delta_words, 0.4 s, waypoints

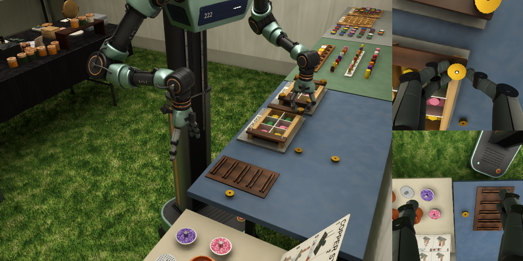R -64 689 970, 0 100 0, 48 0 88, 126, tips 0 -75 146, 12 74 147, -12 74 147. L 447 808 1390, 0 100 0, 93 0 -38, 23, tips 0 21 144, 12 -20 147, -12 -17 146. Base. Camera 881, -2 55 84, 100 4 0

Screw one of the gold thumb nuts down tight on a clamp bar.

R right 0 tipaway 0m500500500 L up 10 ccw 1 open 17t500507501i500492500m500487500 B500500500
